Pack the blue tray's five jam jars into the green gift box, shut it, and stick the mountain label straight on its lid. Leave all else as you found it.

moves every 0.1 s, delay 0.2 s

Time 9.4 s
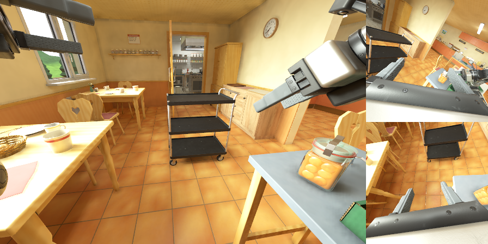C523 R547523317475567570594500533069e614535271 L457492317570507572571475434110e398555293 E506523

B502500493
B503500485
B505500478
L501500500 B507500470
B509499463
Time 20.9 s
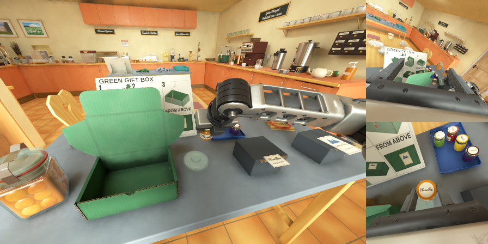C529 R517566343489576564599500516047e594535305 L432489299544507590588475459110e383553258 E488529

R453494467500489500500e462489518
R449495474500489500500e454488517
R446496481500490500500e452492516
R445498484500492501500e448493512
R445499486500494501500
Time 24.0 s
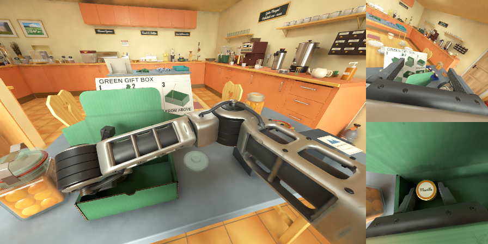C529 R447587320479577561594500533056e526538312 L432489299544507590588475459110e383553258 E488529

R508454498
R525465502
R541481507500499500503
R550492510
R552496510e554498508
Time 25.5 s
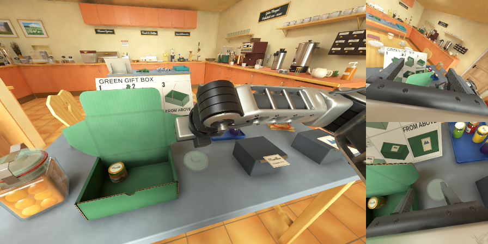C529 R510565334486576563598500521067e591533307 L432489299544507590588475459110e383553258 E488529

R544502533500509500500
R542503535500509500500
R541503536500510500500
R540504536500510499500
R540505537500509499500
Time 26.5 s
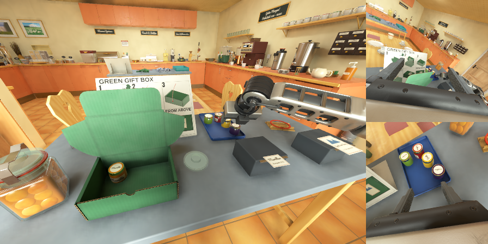C529 R555570371507577563599500489070e608538294 L432489299544507590588475459110e383553258 E488529

R513502513
R503500505500501500500
R499500500
hold
R501502501
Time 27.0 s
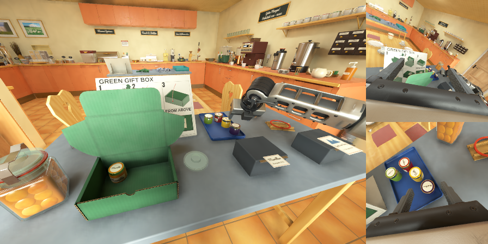C529 R563572380512577563598500481070e607539294 L432489299544507590588475459110e383553258 E488529

R501509506
R501519510
R501527513
R502529513
R501525508
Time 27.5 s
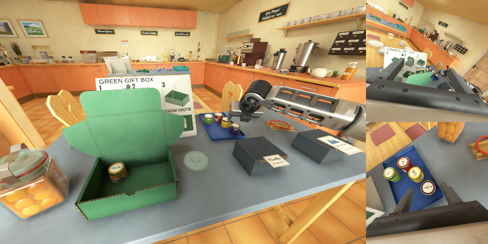C529 R564577382512577563598500481070e606541296 L432489299544507590588475459110e383553258 E488529

R500519503
R500511500
hold
hold
R500499500500500500460
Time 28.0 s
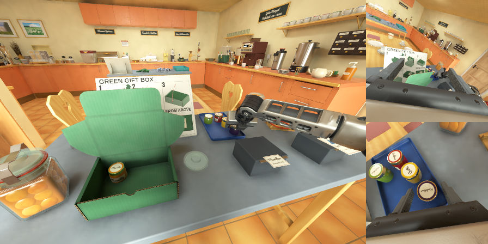C529 R564588385512577563598500481070e605544296 L432489299544507590588475459110e383553258 E488529

R500499500500500500460
R500499500500500500460
R500500500500500500490
R500500500500500500490
R500500500500500500490
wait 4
R500484500
R499468498
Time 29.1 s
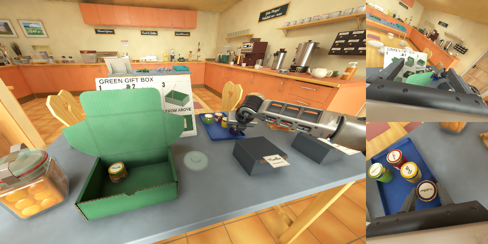C529 R564587385512577563598500481047e605544296 L432489299544507590588475459110e383553258 E488529

R491461491500498500500e501485498
R482465482500496500500e502487498
R471476471500494500500e503492497
R464488463500493500500e501494498
R461495460500492500500
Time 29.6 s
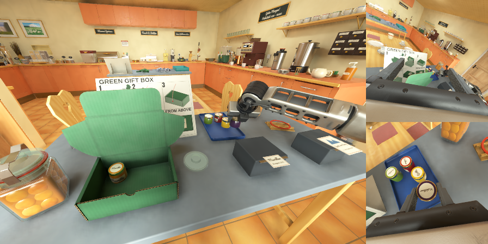C529 R559572380509577564599500485047e606539296 L432490299544507590588475459110e383553258 E488529

R460496460500491500500
R459495460500491500500
R459495459499491500500
R459495460499491500500
R458495460500491500500
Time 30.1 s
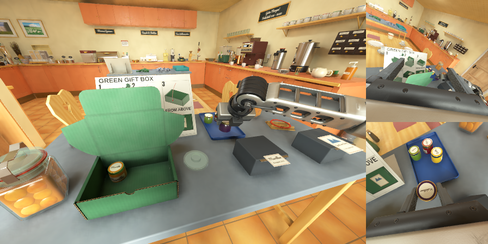C529 R538568359500576565600500501047e604536297 L432489299544507590588475459110e383552258 E488529

R458495461500492500500e478490517
R457496463500493500500
R455496465500493500500
R453496468500494500500
R451495473
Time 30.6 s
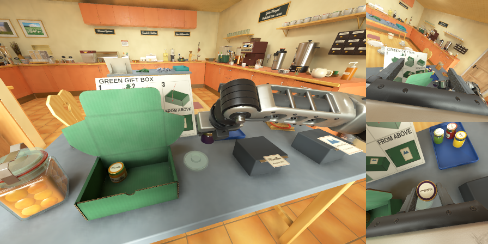C529 R516566338491576564599500515047e590533307 L432489299544507590588475459110e383553258 E488529

R449495477e442487519
R449495479499501501500e439479511
R450495480500503501500e441468503
R458495483500505500500e448469497
R468496487500504500500e459481495
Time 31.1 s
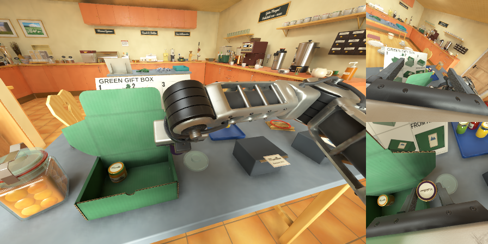C529 R490564324489577563598500518047e560523315 L432489299544507590588475459110e383552258 E488529

R483498492500502501500e478493497
R495500497
R500500500500500500500
hold
hold
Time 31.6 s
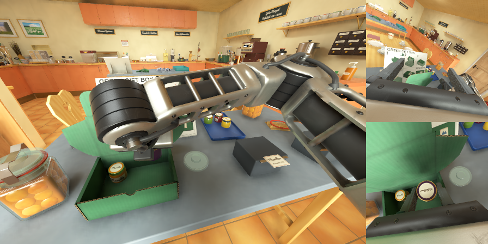C529 R478563319492576564599500513047e549518313 L432489299544507590588475459110e383553258 E488529

R498508511
R496518521500499500500
R497530519
R498536510
R499538504
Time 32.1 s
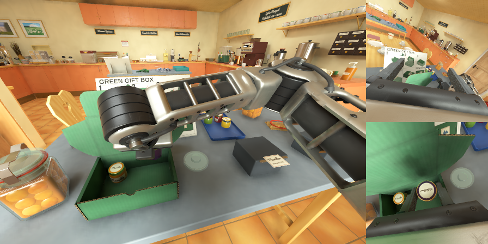C529 R477568325492577564599500513047e550522315 L432490299544507590588475459110e383553258 E488529

R499536502
R500529500
R500521500500500500510
R500511500500500500508
hold
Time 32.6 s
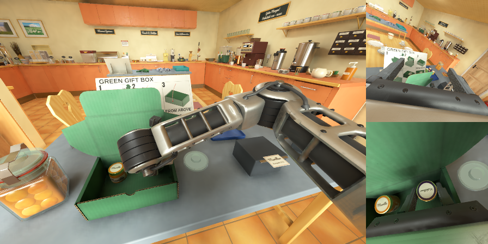C529 R477586327492577564599500513047e548532316 L432489299544507590588475459110e383553258 E488529

hold
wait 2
R500485499
R501469498
R503456497e507475496
R508454498500500500503e512473495
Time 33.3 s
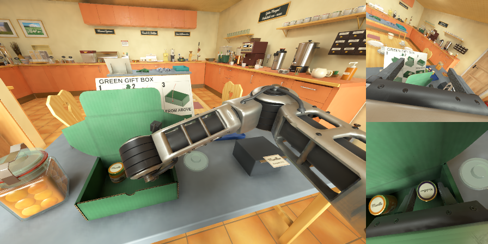C529 R477584327491577564599500513055e549529316 L432490299544507590588475459110e383553258 E488529

R525470502e528483496
R543490506e546496497
R552503510500501500500e555504495
R552506513500502500504
R550507518500503500500
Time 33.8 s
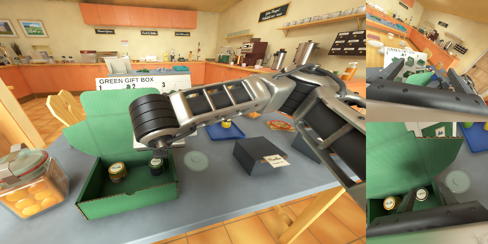C529 R490569328491576564599500513058e566523314 L432489299544507590588475459110e383553258 E488529

R549505523500504500503
R546503529500505499500
R543501533500505499500
R539499537500506500500e530505482
R537498540500506500504e522503485
